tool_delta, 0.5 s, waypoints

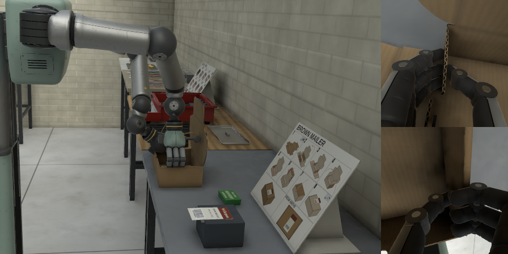R -29 560 1579, 5 97 -22, 15 -23 -96, 0, tips 0 7 143, 23 14 108, 0 14 107, -23 15 107. L -10 580 1793, 76 62 21, 27 0 -96, 0, tips 0 7 144, 23 -8 148, 0 -8 146, -23 -8 146. Base. Camera 1415, 1 24 97, 100 -5 0

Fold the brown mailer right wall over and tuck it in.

R498510506503499500500t500496501i500493503m500491503r500490503 L493500506501505501500t500474484i500519490m500515493r500514494 B500500501
